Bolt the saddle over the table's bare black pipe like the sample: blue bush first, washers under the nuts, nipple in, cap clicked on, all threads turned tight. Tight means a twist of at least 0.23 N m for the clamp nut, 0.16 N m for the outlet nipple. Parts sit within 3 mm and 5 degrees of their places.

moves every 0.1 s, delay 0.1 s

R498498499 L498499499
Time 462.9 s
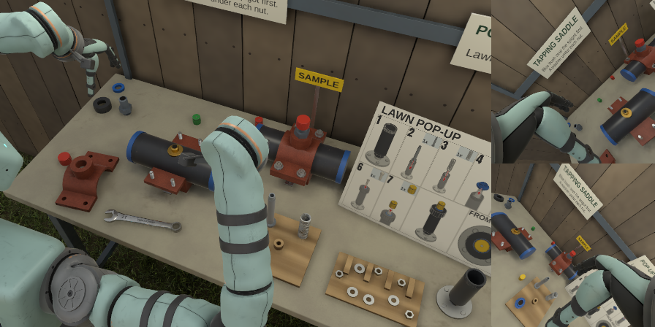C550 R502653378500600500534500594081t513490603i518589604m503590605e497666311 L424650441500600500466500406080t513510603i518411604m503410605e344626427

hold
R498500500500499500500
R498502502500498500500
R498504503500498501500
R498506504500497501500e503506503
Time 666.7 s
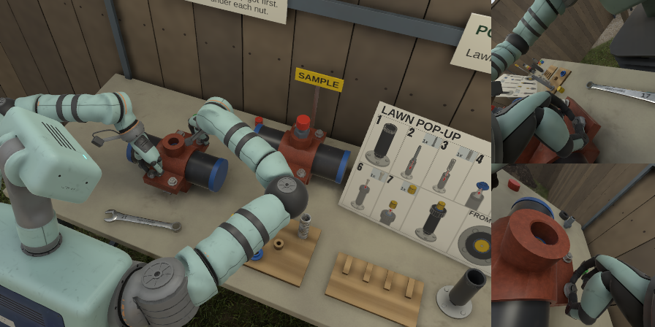C550 R466729468500600500452500588005t507527591i517551592m506537553e521684387 L438729439500600500417500555005t519474591i515449593m506462553e348695457

Lt497477483i506524479
R503500500t514525481
hold
hold
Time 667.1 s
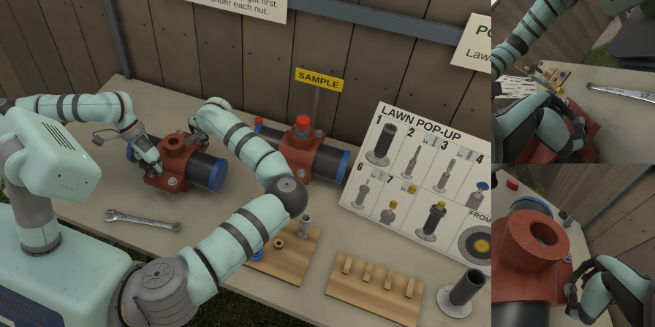C550 R466729468500600500452500588005t507527591i517551592m506537553e521684387 L438729439500600500417501556005t519474591i515449593m506462553e348695457

Rt509514492i501487492 Lt498487493i503514491
Rt499500500i500499500 Lt500500501i500501500
Rt500499500i500501500 Lt500501500i500499500
Rt499498500i499502500 Lt501502500i500498500
Rt500497500i500502500 Lt500502500i499497500
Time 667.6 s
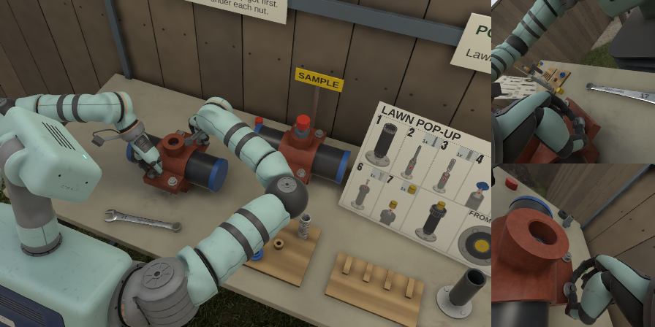C550 R467730468500600500452500588006t507526591i517552593m506537553e521684387 L438729439500600500417501556007t519475591i515448593m506462553e348695457

Rt500497500i500503500 L500499499t500503500i500497500
Rt503494500i499507499m500499504 Lt497507500i499494499m500501503
Rt505496500i498507499m500499506 Lt496505500m500500505
Rt506498500i498503499m500499506 Lt497501500i500497499m500500505
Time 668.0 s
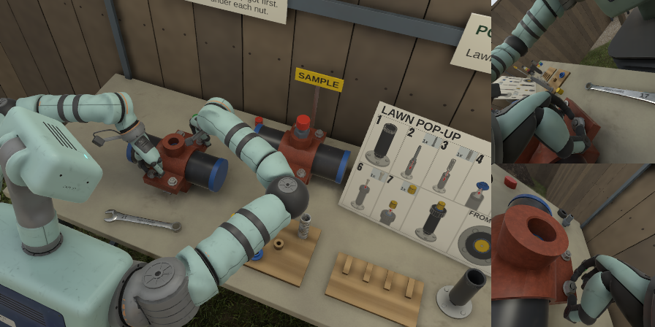C550 R467730468500600500453500588013t508521591i516557592m506537555e521684387 L438729439500600500417501556014t517480591i514443592m506463555e348695457

Rm500500505 Lt498499500m499500505
Ri499499500m499500504 Lm499501504
Rt502500500 Lm500501503
Ri500499500 Lm500500502
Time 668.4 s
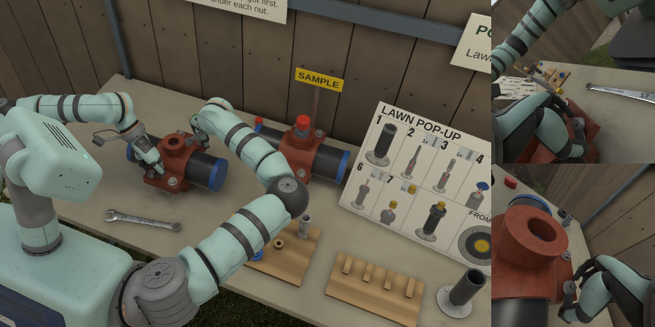C550 R467730468500600500453500588015t513520591i514559592m505536561e521684387 L438729439500600499417501556015t515480591i514441592m505463561e348695457

Lt499499500
hold
hold
R500498499500489500500 L499499499500489500500
R500498499500478500500 L499499499500478500500
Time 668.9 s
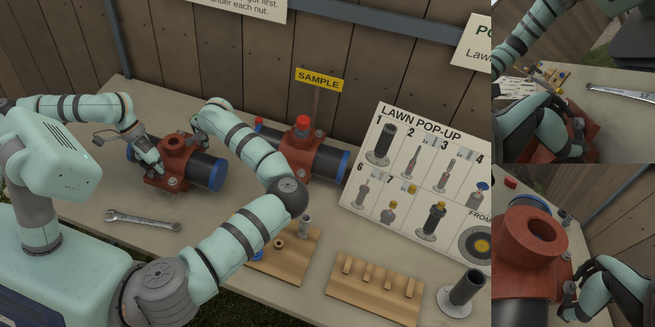C550 R467730468500600500447500585015t514520591i514558592m505536562e521685387 L438730439500600499414500551014t514480591i514441592m505463562e347694457

R499499499500475500500 L499498499501474500500
R499499499500475500500 L499498499500476500500
R499499499500474500500 L499498499500485500500
R499499499500476500500
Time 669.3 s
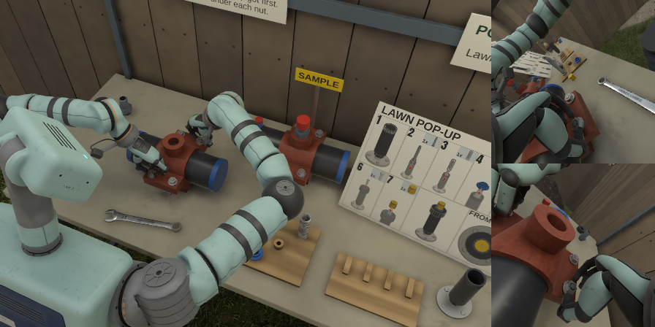C550 R467730468500600499422500562015t514520591i514558592m505536562e519689389 L437729439500600500402500522014t514479591i514441592m505463562e343691456

R499498499500485500500
hold
R500498499
hold
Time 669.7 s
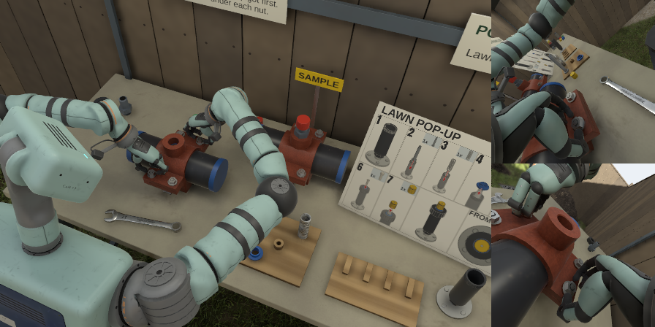C550 R467730468500600499412500547015t514520591i514558592m505536562e516691392 L437729439500600500402500520014t514479591i514441592m505463562e343691456

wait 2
Rt500505500i500495500 Lt501495500i501505500
hold
Ri500495500 Li500505500
Rt500502500i500495500 Li500505500
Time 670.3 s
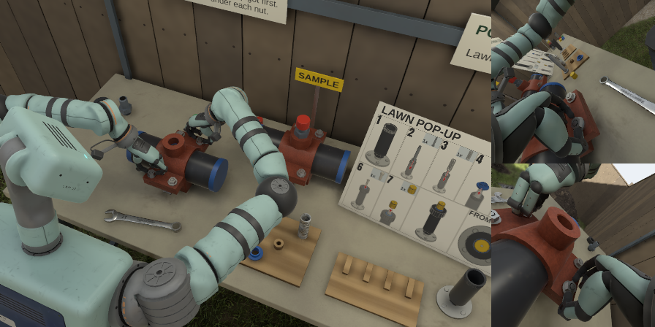C550 R467730468500600499412500547009t514524591i515554592m505536562e516691392 L437729439500600500402500520009t515476591i515446592m505463562e343691456

Rt500502500i500495500 Lt499503499i500505500
Ri500499500 Li501505500
Rt500502498i501495497 Lt501492496i502508495m500500499
Rt502512493i503486491m500501498 Lt502481491i503516488m500500497
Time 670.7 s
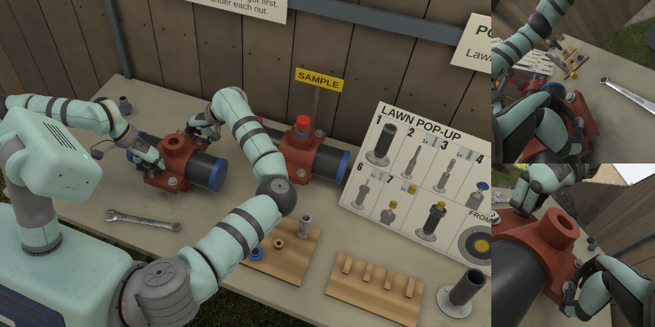C550 R467729468500600499412500547006t514525591i515552592m505536562e516691392 L437729439500600500402500520008t514477590i515449592m505463562e343691456

Rt503520488i505479485m501500497 Lt503476486i505521482
Rt503522486i505477483 Lt503477487m500500497
R500498498501504500500t503524485m500500497 L500499498500504500500t503476486i504524482m500500497
R500499498500511500500i505476482 L500499498500511500500i505524481
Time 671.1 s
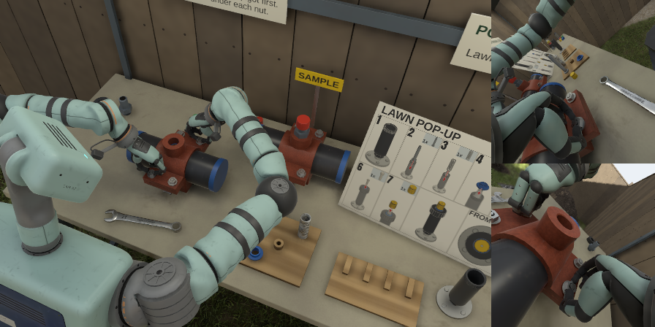C550 R467730468500600499412500548005t515526590i515551592m506536559e516691392 L437729439500600500402500521005t514474590i515449592m505463558e343691456

R500499498500516500500m500500497 L500500498500516499500m500500497
R500499498500517500500 L501500498500517499500
R500499499500518500500 L501500498500518500500
R501499499500518500500m500500498 L501500498500518500500t501477485i506524480m500500498
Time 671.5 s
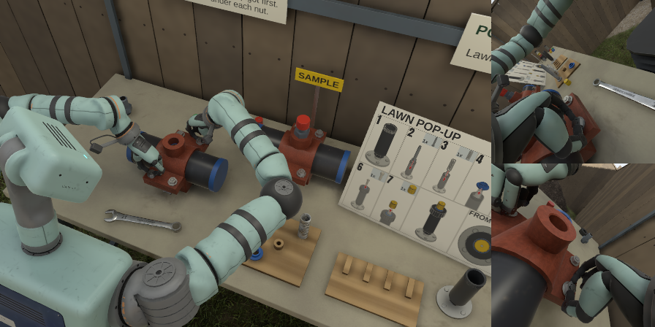C550 R467729468500600499426501567005t512526591i516551592m505536556e519688389 L437729439501600500410501543005t517474590i515449593m505463555e346693457

R501499499500517500500e503491496 L501500498500517500500
R501500499500515500500 L500500497500515500500
R502500499501513500500t509524483m500501499 L500500497500513500500t499477484m500499499
R502500499500511500500 L500500497500511500500
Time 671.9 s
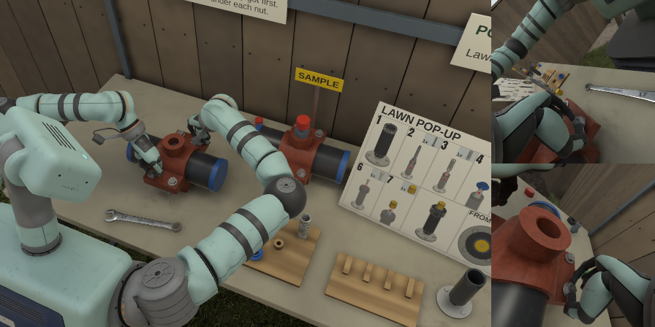C550 R466729468500600499443500582005t508526591i516551592m505536554e520685387 L438729439500600500422500562005t519474591i515449593m505463554e349695457

R502500499500510500500 L500501497500510500500
R502499499500510500500 L500500497500510500500
R503500499500510500500t512524483i504477481m500501499 L500500496501510500500
R503500500500510500500 L499501496501510500500
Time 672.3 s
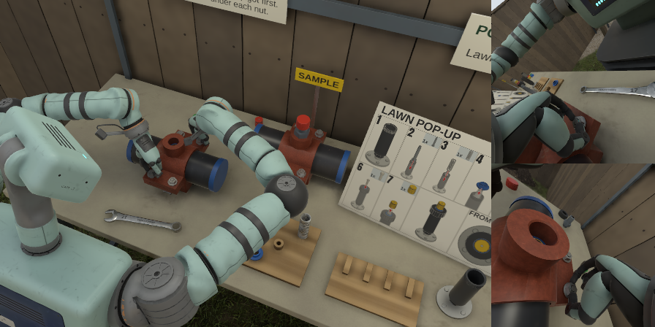C550 R466729468500600499455501589005t506527591i517551592m505537553e520683387 L438729439500600499431501572005t521474591i515449593m505462553e352695457

R503499500500508500500 L499501496500508500500
Rt514524482 L499501497500505500500t495477484i506524479
hold
hold
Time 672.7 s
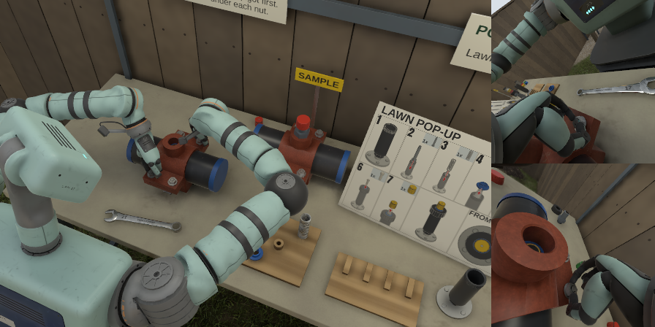C550 R466729468500600499462501592005t505527591i517551592m505538552e520682387 L438729439500600500437500577005t522474591i515449593m505462553e354695457

Rt509514493i501486492 Lt497487493i503514491
Rt500499500i500499500 Lt500499500i500501500
Ri500501500 Lt500501500i500499500
R503500499t499498500i499502500 Lt500502500i500498500
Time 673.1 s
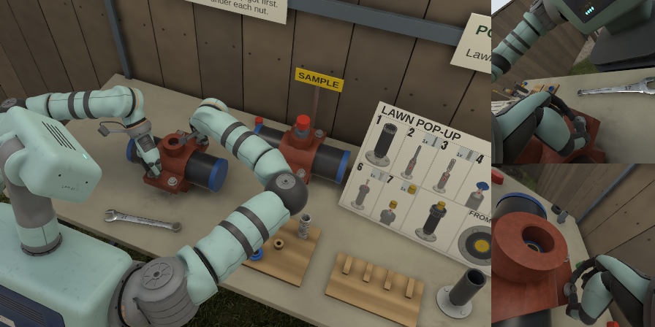C550 R467729468500600499462500593006t506526591i517552593m505538552e520682387 L438729439500600500437500578006t521474591i515448593m505462553e354695457

Rt500497500i500502500 Lt500503500i500497500
Rt500496500i500502500 Lt500503500i500497500
Rt503494500i499507499m500499504 Lt497506500i499494499m500501503
Rt505496500i498507498m500500505 Lt495504500m500500505
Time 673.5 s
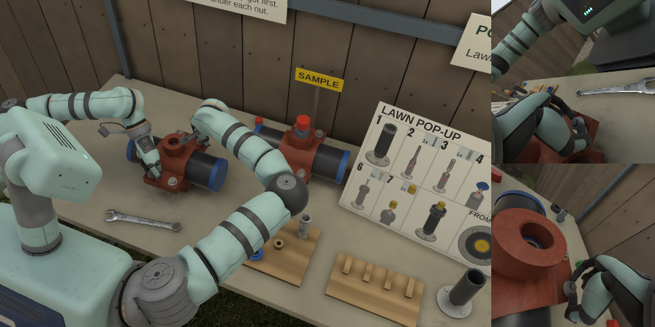C550 R467730468500600499463501593012t506522591i517556593m505538553e520682387 L438730438500600500438500578012t521478591i514444593m505462554e354696457

Rt506498500i497504499m500500505 Lt494502500i499497499m500500505
Rt505500500i498500500m500500505 Li500500499m500500505
Rm500499504 Lt497499500m500501504
Rt502501500m500499504 Lm500501503
